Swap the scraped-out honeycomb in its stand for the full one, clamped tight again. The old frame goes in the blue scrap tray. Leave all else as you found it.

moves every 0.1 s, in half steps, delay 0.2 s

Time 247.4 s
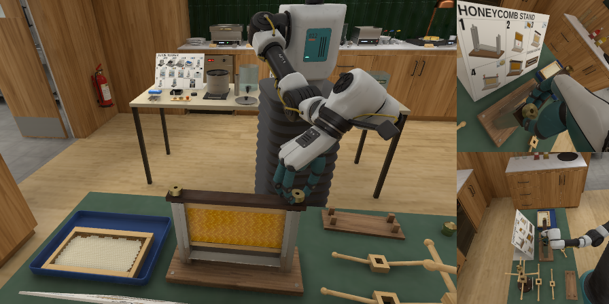C531 R534588354500600500405500468024t514526624i524566625m505566625r490543556l478541551e553569436

R500494504497388501500t501494500i500506500m501506500r500498506l500498505
R499496502497386501500m501503500r500499505l500499504
R501496503500384500500r500499503l500499503
R502496501500384500500t500501500r500498503l500500502
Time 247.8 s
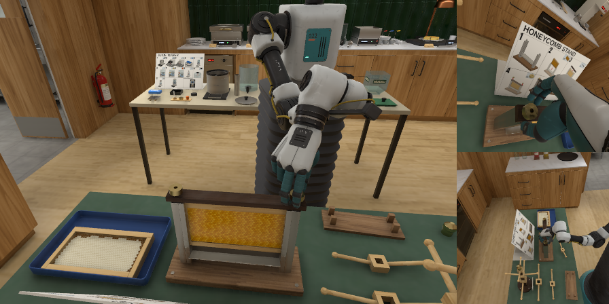C531 R534589354500600500453500412039t515520624i524573625m506574625r490541560l478539554e550579443

R502496501500382500500t500505500i500497500m500497500r500499505l501500504
R501496503498382499500i500496500m500496500
R501494503499384497500t500507500i500493500m500493500
R501496503501384498500t500502500i499500500m500499500l500500501
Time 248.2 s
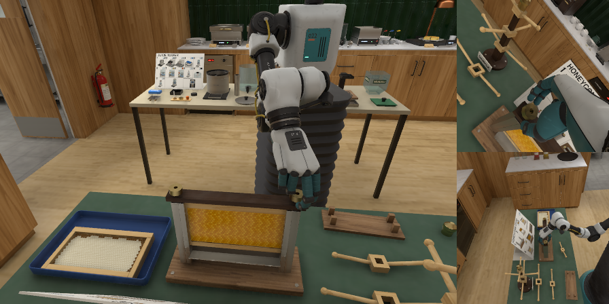C531 R534589354499600500534500406035t515522624i524572625m506573625r490540565l479539558e534582443

R501494503501388498500t500508498i499498499m500497499r500500499l500500499
R501494503501422498500t501515496i499495499m500495498r500500497l500500497
Rt501522493i499489498m500490497
R505496503501528498500r500500497l501500497
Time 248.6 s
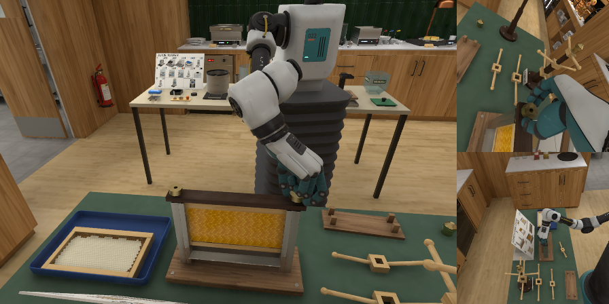C531 R533589354500600500592500460026t516527624i523568624m506568624r490540565l479539559e521571434

R505496503500580500500t501520494i499490498r500500497l501501498
R505496503500610500500t501521494l501501498
R504496502500618500500m499493498r500500497l500500498
R504496500500618500500t504521493l500500498
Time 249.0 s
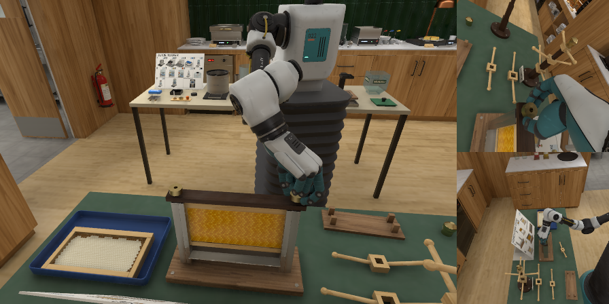C531 R533589354500600500577500436022t515529624i523566625m507566624r490540561l479540555e521574436

R504498500500620500500r500500497l500500498
R504498500500620500500
R503496499502618501500
R503496499501620503500t505521493r499501499l500501499
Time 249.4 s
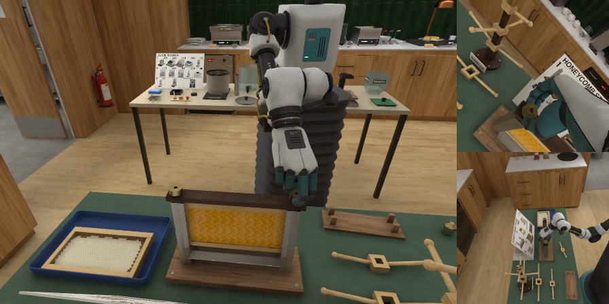C531 R533589354501600500504500400022t514529624i523566625m506566624r491540558l479540553e536583444

R503498499501620503500
R503496499501618503500
R503496499501612503500i499491497r500501499l500501499
R503496499499582502500
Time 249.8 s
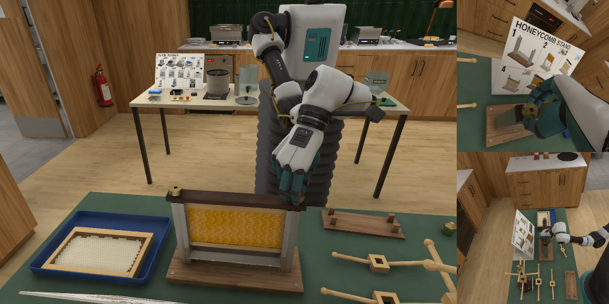C531 R534589354501600500428501431022t514529624i523566625m506566624r490541557l479541552e551578443

R502496501499540502500
Rt506521493r500502499
hold
Rt505519494i499492498
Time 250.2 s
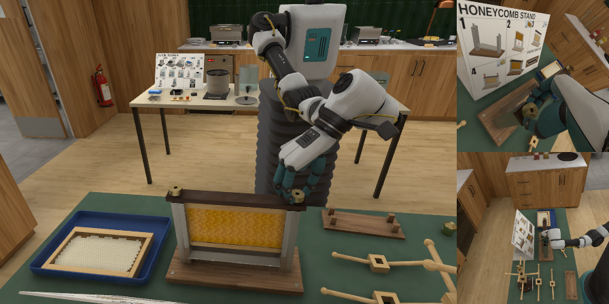C531 R534589354501600500405501470022t514529624i524566625m506566624r490542556l478542551e554569437

Rt502509498i499496499m500497499r500499500
Rt499500500i500501500m500501500
R503496499500472500500t499497500i500503500m500503500
R502496501500430500500t500496500i500504500m500504500
R501496503500398500500t501493500i500507500m500507500r500499504l500499501
